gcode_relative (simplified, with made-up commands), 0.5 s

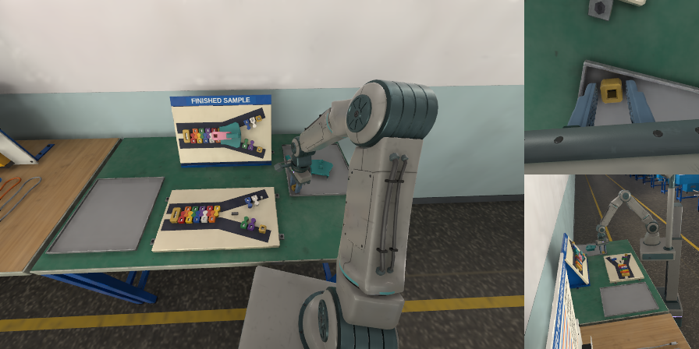R 518 131 22, 0 0 -100, 83 56 0, 33. Base. Head 12 49. Camera 0 166 669, 65 14 -75, 21 -98 0

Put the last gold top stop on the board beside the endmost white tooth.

G91 G1 X0.2 Y-0.1 Z-0.2 A0.0 B0.0 C0.0 S0.1
